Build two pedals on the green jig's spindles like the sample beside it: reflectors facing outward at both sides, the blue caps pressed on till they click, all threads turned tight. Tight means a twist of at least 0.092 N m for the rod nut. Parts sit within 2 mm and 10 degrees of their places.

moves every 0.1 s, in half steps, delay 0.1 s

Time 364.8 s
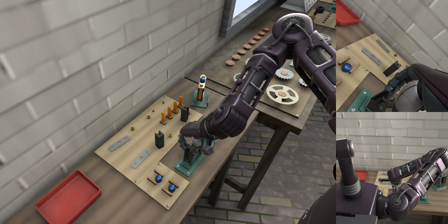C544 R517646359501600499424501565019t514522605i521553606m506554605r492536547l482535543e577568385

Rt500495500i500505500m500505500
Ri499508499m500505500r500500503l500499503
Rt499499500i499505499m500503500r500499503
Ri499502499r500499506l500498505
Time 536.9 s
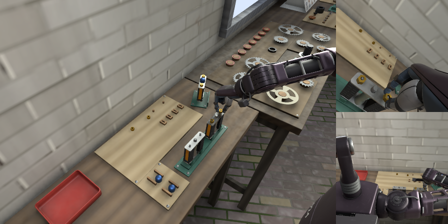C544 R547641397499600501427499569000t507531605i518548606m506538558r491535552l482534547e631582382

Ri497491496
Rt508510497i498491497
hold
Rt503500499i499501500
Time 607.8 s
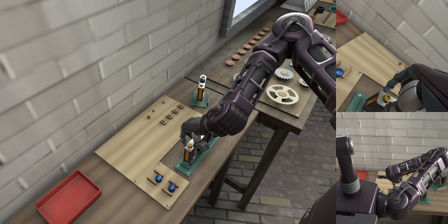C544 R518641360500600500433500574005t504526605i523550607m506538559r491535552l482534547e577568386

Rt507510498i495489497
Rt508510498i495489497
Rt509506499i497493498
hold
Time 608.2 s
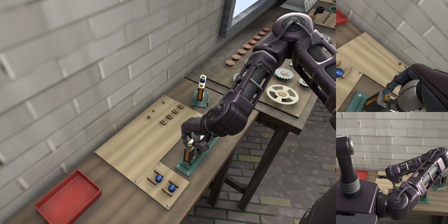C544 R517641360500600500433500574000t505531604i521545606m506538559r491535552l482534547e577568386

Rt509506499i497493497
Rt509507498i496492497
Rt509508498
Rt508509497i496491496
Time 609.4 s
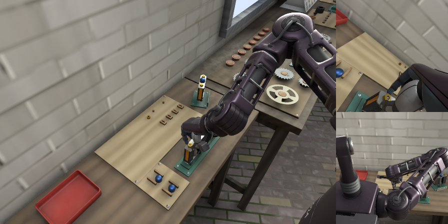C544 R517641360500600500433500574009t513524605i514553606m506538559r491535552l482534547e577568386

Rt489504500i510496500
Rt492506500i507495500
Rt499507499i502493499
Rt505509499i497491498
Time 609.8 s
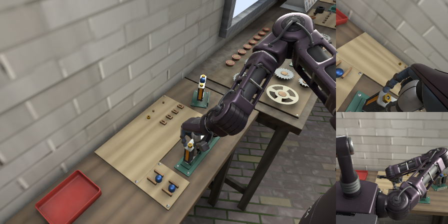C544 R518641360500600500433500574003t503527605i523549606m506538559r491535552l482534547e577568386

Rt508510498i495489497
Rt509506499i496492498
hold
Ri496493497
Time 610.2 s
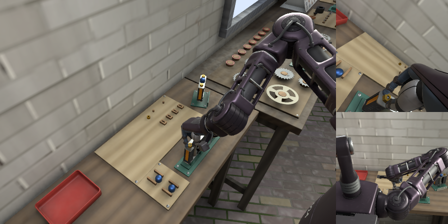C544 R518641360500600500433500574000t506530605i521545606m506538559r491535552l482534547e577567386

Rt508507498
Rt509508497i496492496
Ri497492496
Rt508510497i497491496
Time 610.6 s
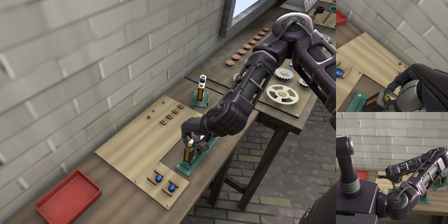C544 R517641360500600500433500574002t509528605i517547606m506538559r491535552l482534547e577568386

Ri498490497
Rt506511497
Rt503500500i499501500
Rt502497500i499504500
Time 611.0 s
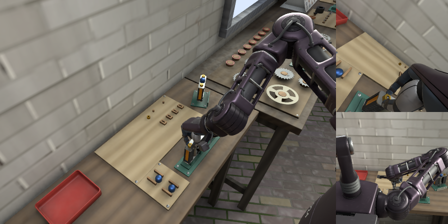C544 R518641360500600500433500574003t513528605i514548607m506538559r491535552l482534547e577568386

Rt502496500i499504500
Rt498497500i501503500
Rt493499500i506500500
Rt489503500i510497500
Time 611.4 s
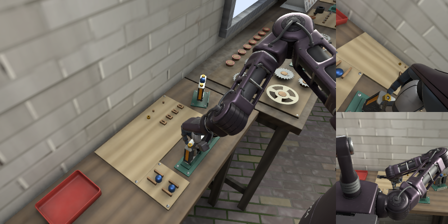C544 R518641360500600500433500574009t513524605i514552607m506538559r491535552l482534547e577568386

Rt490505500i510495500
Rt495506499i504494499
Rt503508499i498492498
Rt508510499i495489497
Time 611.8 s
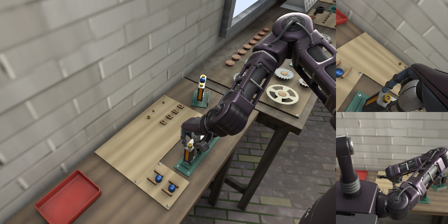C544 R518641360500600500433500574001t503529605i524547606m506538559r491535552l482534547e577568386

Rt510507500i495492498
Rt509506499
Ri496493497
Rt508507498
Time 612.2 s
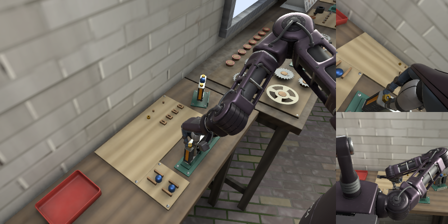C544 R518641360500600500433500574000t507530605i520546607m506538559r491535552l482534547e577567386

Rt508508497i497492496
Rt508509497i496492496
Rt508510497
hold
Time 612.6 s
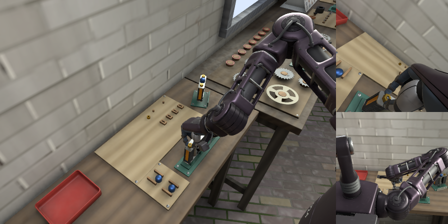C544 R517641360500600500433500574002t510528605i515548606m506538559r491535552l482534547e577568386

Rt506511497
Rt503500499i499500500
Rt503498499i499502500
Rt502496500i498504500
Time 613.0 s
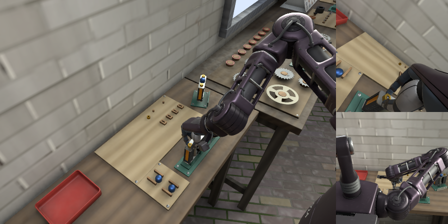C544 R518641360500600500433500574005t513526605i514550606m506538559r491535552l482534547e577568386

Rt500497500i500503500
Rt494498500i504502500
Rt491501500i509499500
Rt489504500i510496500
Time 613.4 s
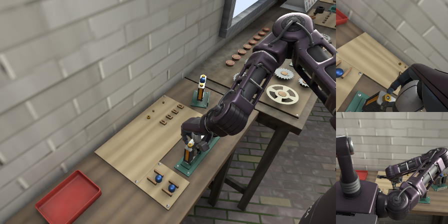C544 R518641360500600500433500574009t511524605i515552606m506538559r491535552l482534547e577568386

Rt493506500i506495500
Rt500508500i501493499
Rt506510499i496490498
Rt509510498i495489497
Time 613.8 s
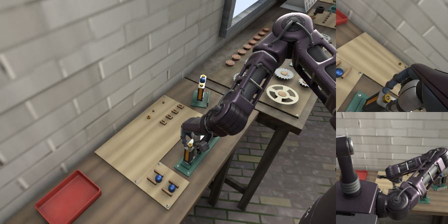C544 R518641360500600500433500574000t504530605i523546606m506538559r491535552l482534547e577568386

Rt509506499i496492498
R500500498i496493497
Rt509506499
Rt508508498i496493497
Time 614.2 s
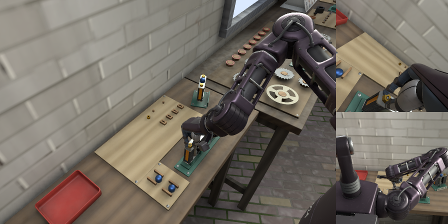C544 R517641360500600500433500574000t506529605i520545606m506538559r491535552l482534547e577568386

Rt509509497i497493497
Rt509511497i497493497
Ri498493497
Rt508513496
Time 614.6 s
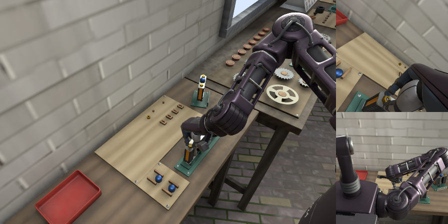C544 R517641360500600500433500574003t509526606i516545606m506538559r491535552l482534547e577568386

hold
Rt504501499i498504500
Rt503498499i498507500
Rt502498499i498507500
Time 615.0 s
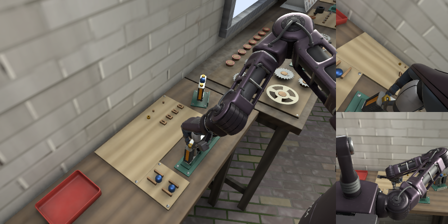C544 R517641360500600500433500574005t512525605i514547606m506538559r491535552l482534547e577568386

Rt498499500i502505500
Rt493501500i507503499
Rt489503500i510500499
Rt491505500i509497499
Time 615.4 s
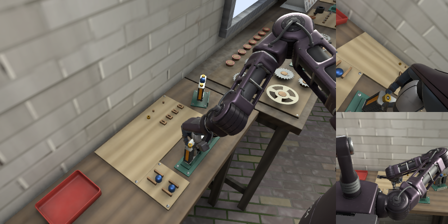C544 R518641360500600500433500574007t509524605i517550607m506538559r491535552l482534547e577568386

Rt497507500i503495499
Rt504509499i498492498
Rt508511499i494489497
Rt509507499i495492498
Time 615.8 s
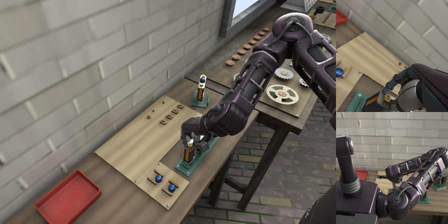C544 R518641360500600500433500574000t504531605i522545606m506538559r491535552l482534547e577568386

Rt509506499
Ri497493497
Rt508508498
Rt508508497i497492496
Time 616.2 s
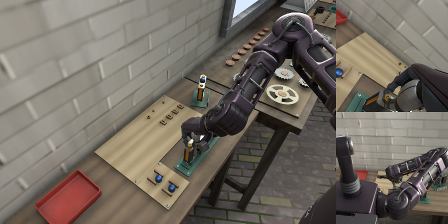C544 R518641360500600500433500574001t507529605i519547606m506538559r491535552l482534547e577568386

Rt508509497
Rt508510497i497490497
hold
hold
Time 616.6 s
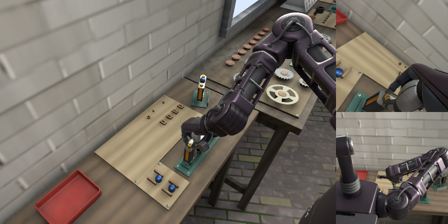C544 R518641360500600500433500574003t511528605i515548607m506538559r491535552l482534547e577568386

Rt502500499i499500499
Rt502497499i500503499
Rt502496499i500504499
Rt499497500i501503500
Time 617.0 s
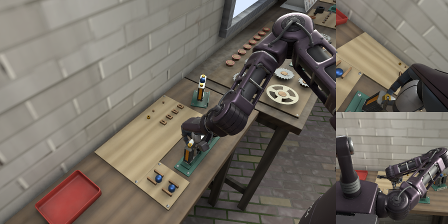C544 R517641360500600500433500574006t514526605i513550606m506538559r491535552l482534547e577568386

Rt494499500i505501500
Rt490502500i509498500
Rt489505500i509496500
Rt494506500i505495500
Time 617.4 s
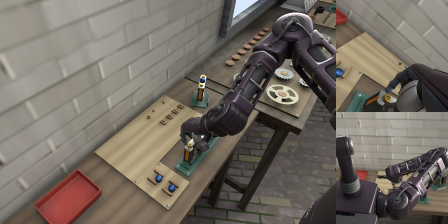C544 R518641360500600500433500574007t507525605i520551606m506538559r491535552l482534547e577568386

Rt501508500i499492499
Rt507510499i495489498
Rt509510498i495489497
Rt509506499i496493497
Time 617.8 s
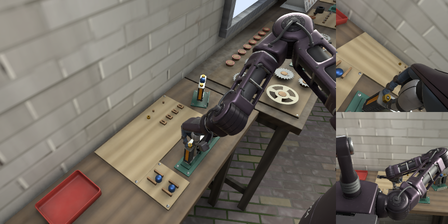C544 R518641360500600500433500574000t504531605i521545606m506538559r491535552l482534547e577568386

Ri497493497
Rt509507499i497493497
Rt509508498i497492497
hold
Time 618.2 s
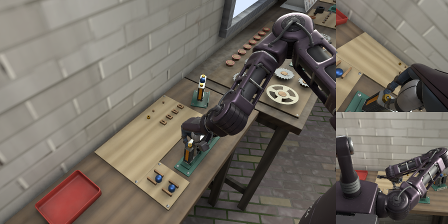C544 R518641360500600500433500574000t507530605i519547606m506538559r491535552l482534547e577568386

Rt508509496i497491496
Ri497490496
Rt507511496
Rt506511497
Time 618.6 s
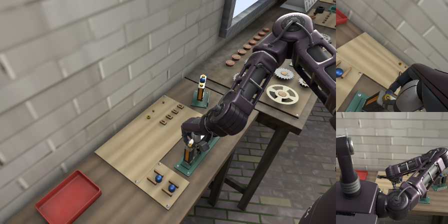C544 R517641360500600500433500574003t511527605i514548606m506538559r491535552l482534547e577568386

Rt502499500i500502500
Rt502496500i500505500
Rt501496500
Rt496498500i503503500
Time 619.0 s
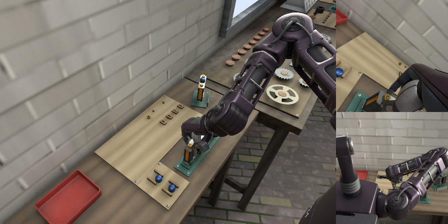C544 R518641360500600500433500574007t514525605i513551606m506538559r491535552l482534547e577568386

Rt491501500i508499500
Rt489504500i510496500
Rt492506500i507494500
Rt498507499i501493499
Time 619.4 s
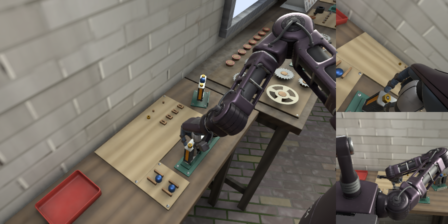C544 R518641360500600500433500574006t505526605i522550606m506538559r491535552l482534547e577568386

Rt505509499i496491498
Rt509510498i495489497
Rt509506499i496493498
hold
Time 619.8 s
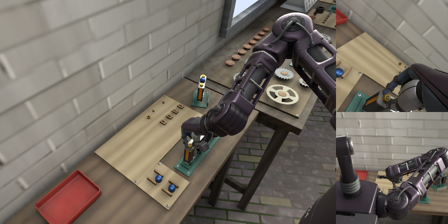C544 R518641360500600500433500574000t505531605i521545606m506538559r491535552l482534547e577568386

Rt509506499
Ri497492497
Rt509508498i497492497
Rt508509497i496491496
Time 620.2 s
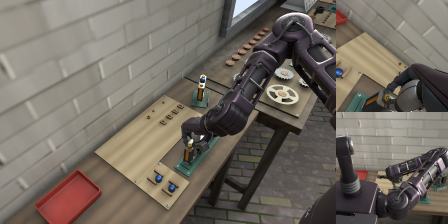C544 R518641360500600500433500574000t507529605i519547607m506538559r491535552l482534547e577568386

Rt508510497
hold
Rt507511497
Rt503499500i498501500
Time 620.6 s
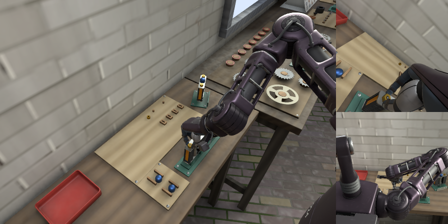C544 R518641360500600500433500574003t512528605i514548606m506538559r491535552l482534547e577568386

Rt503496500i499504500
Ri499504500
Rt498497499i502503499
R501500498t493499500i506501500
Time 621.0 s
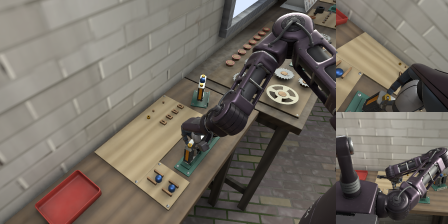C544 R517641360500600500433500574008t514524605i513552606m506538559r491535552l482534547e577568386

Rt489503500i509498500
Rt490505500i509496500
Rt495507499i504494499
Rt503509499i499491499
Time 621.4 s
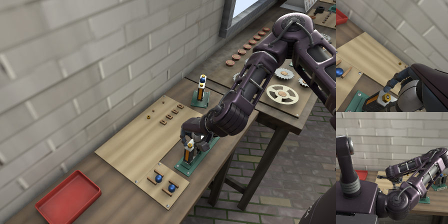C544 R518641360500600500433500574004t503527605i523550606m506538559r491535552l482534547e577568386

Rt508510499i495489498
Rt510507499i495491498
hold
R500500498
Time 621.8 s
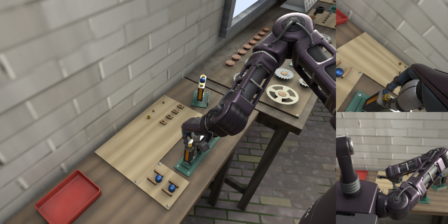C544 R518641360500600500433500574000t506531605i520546607m506538559r491535552l482534547e577568386

Rt508507498i497492496
Ri496492496
Rt508508497i496491496
Rt508509497
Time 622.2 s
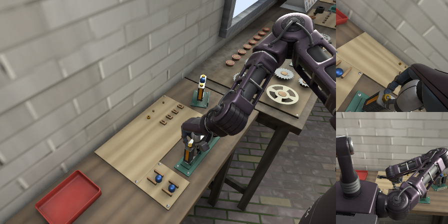C544 R518641360500600500433500574001t508529605i518547606m506538559r491535552l482534547e577568386

Ri498490497
Rt507511497
Rt503500500i498500500
Rt502498500i499502500
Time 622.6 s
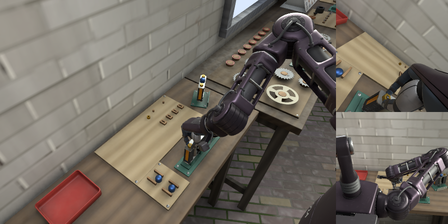C544 R518641360500600500433500574003t513528605i514549607m506538559r491535552l482534547e577568386

Rt501495500i499504500
Rt500496499i501503499
Rt495498499i504502499
Rt491502500i509499500
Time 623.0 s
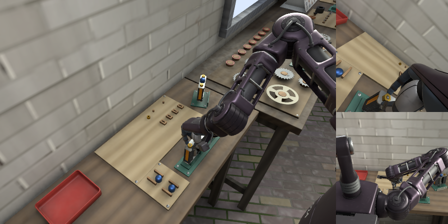C544 R518641360500600500433500574009t513523605i514552606m506538559r491535552l482534547e577568386

Rt489505500i510496500
Rt493506500i506495500
Rt500508500i500493499
Rt506510499i496490498
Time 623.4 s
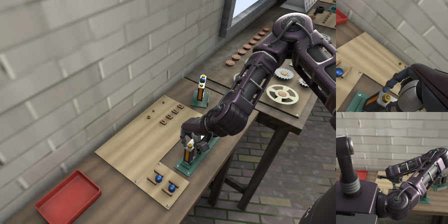C544 R518641360500600500433500574003t503528605i523548606m506538559r491535552l482534547e577568386

Rt509510498i495489497
Rt509506499i496492498
hold
Ri496492497
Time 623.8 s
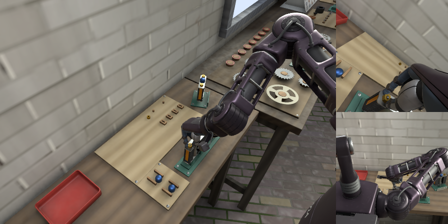C544 R518641360500600500433500574000t506531605i521546607m506538559r491535552l482534547e577568386

Rt508507498
Rt508508497i496491496
Rt508509497i497491496
Rt508510497
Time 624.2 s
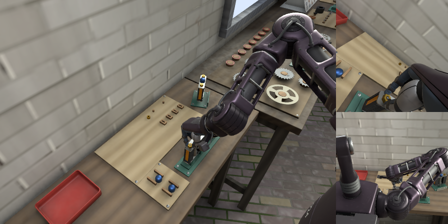C544 R518641360500600500433500574002t509528605i517547607m506538559r491535552l482534547e577568386

hold
Ri500490497
Rt503499500i498501500
Rt502496500i498504500
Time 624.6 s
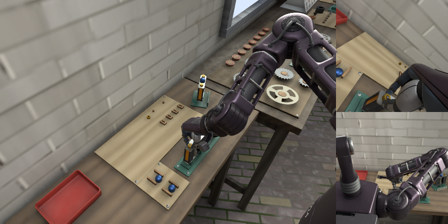C544 R518641360500600500433500574003t512528605i514549607m506538559r491535552l482534547e577568386

Rt502496499i499504499
Rt498497499i503503499
Rt492500500i507500500
Rt489503500i510497500
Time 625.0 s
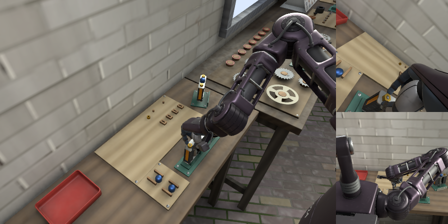C544 R518641360500600500433500574009t513524605i515552606m506538559r491535552l482534547e577568386

Rt490505500i508495500
Rt497507500i503494500
Rt504509499i497491498
Rt509511498i495489497
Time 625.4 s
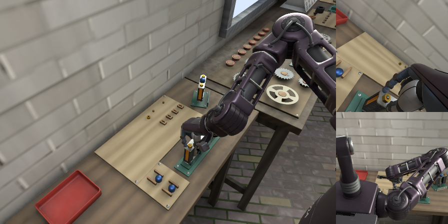C544 R518641360500600500433500574001t503529605i523547606m506538559r491535552l482534547e577568386

Rt509507499
Ri496493498
Rt509506499
Ri496492497
